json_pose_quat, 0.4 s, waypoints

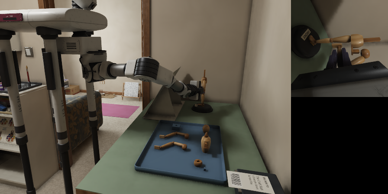R 791 340 149, 45 87 -18, 0 20 98, 17. Base. Camera 786 -991 477, -25 93 -28, 96 26 -1
{"arm": {"position": [0.791, 0.340, 0.149], "rotation": [0.181, 0.148, 0.752, 0.616], "gripper": 0.017}, "base": [0.000, 0.000, 0.000]}

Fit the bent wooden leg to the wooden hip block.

{"arm": {"position": [0.790, 0.345, 0.149], "rotation": [0.185, 0.145, 0.751, 0.617], "gripper": 0.000}}
